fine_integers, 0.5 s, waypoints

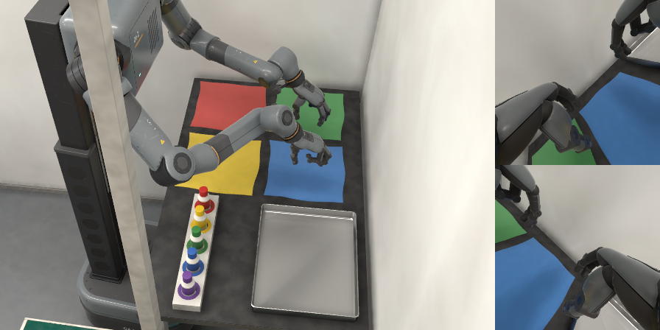R 588 40 152, 0 1 -100, 96 28 1, 59, tips 17 9 123, 27 85 124, 6 85 124, -13 40 67. L 562 226 150, 0 -1 -100, -100 5 0, 60, tips 17 -9 124, 27 -85 125, 6 -85 125, -13 -40 67. Base. Camera 650 -1233 1492, -13 66 -74, 98 22 2
58798,3962,15160,18877,25105,114,5938,1673,877,12334,2701,8461,12436,560,8469,12447,-1312,4041,6672,56216,22639,14993,21633,-22750,85,5954,1705,-894,12360,2703,-8490,12477,560,-8507,12457,-1312,-4044,6670,0,0,0

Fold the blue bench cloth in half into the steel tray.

58738,3885,7119,18882,25102,114,5911,1683,867,12335,2711,8408,12436,560,8413,12448,-1316,4040,6682,56240,22578,6939,21638,-22748,93,5970,1716,-881,12359,2695,-8511,12477,560,-8523,12505,-1311,-4041,6604,-2,0,0
